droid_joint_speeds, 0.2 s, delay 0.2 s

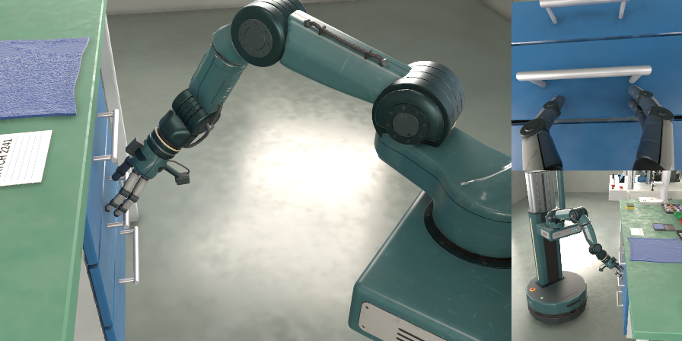R joints 24 -28 67 82 103 28 134, 678 76 112, 51 49 -71, -70 72 0, 84, tips 0 -50 122, 10 48 123, -10 49 123. Torso joints 500. Camera 7 592 751, 46 -67 -59, -82 -57 0

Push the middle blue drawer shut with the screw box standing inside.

[0.16, -0.11, -0.17, 0.28, 0.13, 0.05, -0.20, 0.20, 0.000, 0.000, 0.000, 0.000, 0.000, 0.000, 0.000, 0.000, 0.000, 0.000]
